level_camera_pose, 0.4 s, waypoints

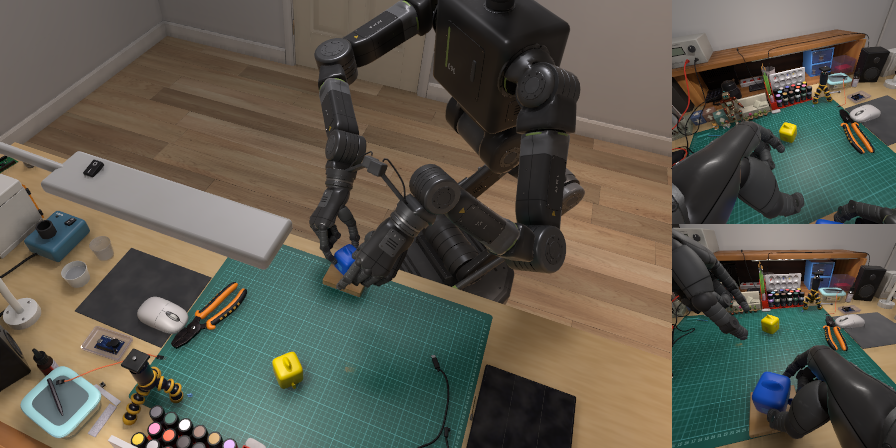R 31 844 687, 37 82 -44, -77 1 -63, 27, tips 15 18 124, 15 77 125, 6 45 63, -10 43 56, -22 42 51. L 38 766 581, -45 87 20, 40 0 92, 41, tips 15 -8 124, 15 -85 126, 6 -43 74, -10 -40 66, -22 -39 60. Camera 929, 1 74 67, 100 -2 0
R508711422537582456423501437027t500500500i500500500m500500500r500500500l500500500 L509691395455587520540500592041t500500500i500500500m500500500r500500500l500500500

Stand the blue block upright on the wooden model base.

R507712422537582456423501436012t501517497i502483497 L496696379459591492491505599041
